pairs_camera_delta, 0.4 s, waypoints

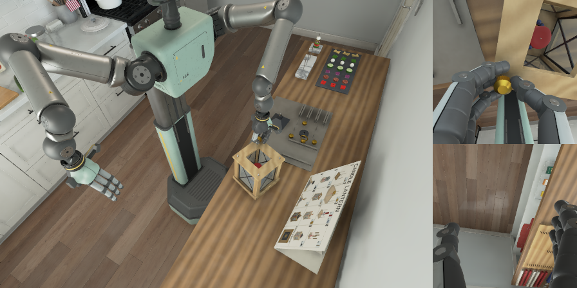R -402 146 880, 6 61 79, 97 16 -20, 126, tips 0 -75 145, 23 74 147, 0 74 147, -23 74 147. L 203 -22 1215, 7 61 79, -69 60 -40, 17, tips 0 16 145, 23 -3 145, 0 -19 147, -23 -9 147. Base. Camera 1188, -6 -60 -80

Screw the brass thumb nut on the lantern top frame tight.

R: position x=-1 y=+0 z=+0 middle middle_x=+0 middle_y=+0 middle_z=+0 ring ring_x=+0 ring_y=+0 ring_z=+0 | L: position x=-6 y=+1 z=+0 rotation rx=+3.5 ry=+33.0 rz=+43.5 grip=-15 thumb thumb_x=+0 thumb_y=-8 thumb_z=-3 index index_x=+0 index_y=-1 index_z=+0 middle middle_x=+0 middle_y=+7 middle_z=-2 ring ring_x=+0 ring_y=+6 ring_z=-2 | base forward=+0 left=+0 turn_left=+0.0
